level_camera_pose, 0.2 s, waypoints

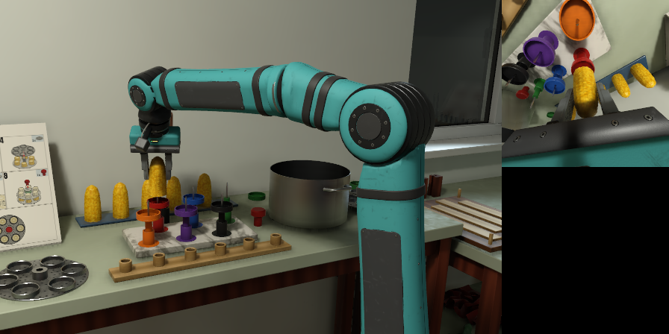R -214 343 1267, -2 94 34, -100 0 -6, 41. Camera 505, 1 24 97, 100 -3 0
R447586567498594534400500494041

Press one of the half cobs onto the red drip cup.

R447592567498594534400500494030
